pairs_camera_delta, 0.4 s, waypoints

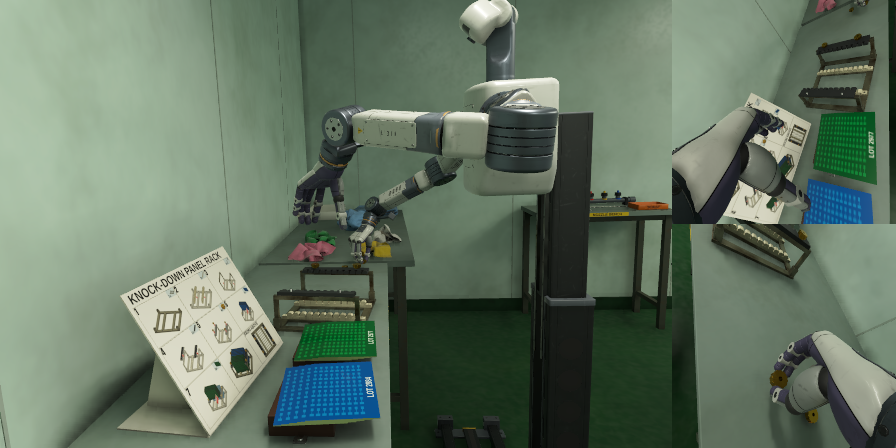R 107 141 1939, 4 99 16, -72 14 -68, 19, tips 15 29 124, 24 63 125, 7 63 125, -10 40 59, -21 39 54. L -19 -6 1037, 4 99 17, 57 11 -82, 96, tips 15 12 123, 21 -106 124, 4 -106 125, -13 -107 122, -28 -104 102. Base. Camera 1336, -5 -99 -16

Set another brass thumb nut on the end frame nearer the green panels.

R: position x=-22 y=-22 z=-105 rotation rx=-1.4 ry=-26.5 rz=-4.7 grip=-15 thumb thumb_x=+1 thumb_y=+20 thumb_z=-6 index index_x=-2 index_y=-10 index_z=-3 middle middle_x=-1 middle_y=-9 middle_z=-3 ring ring_x=+0 ring_y=+1 ring_z=-3 little little_x=+0 little_y=+1 little_z=-2 | L: position x=-2 y=+1 z=-1 rotation rx=-0.1 ry=-0.2 rz=-0.3 | base forward=+0 left=+0 turn_left=+0.0
